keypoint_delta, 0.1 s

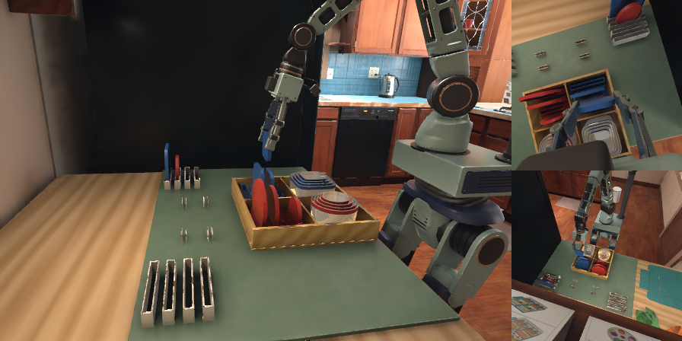R 42 213 916, -27 96 -4, -19 -1 98, 74. Base. Camera 408, 1 32 95, 100 -4 0

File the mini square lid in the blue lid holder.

R528537486501499507504501488
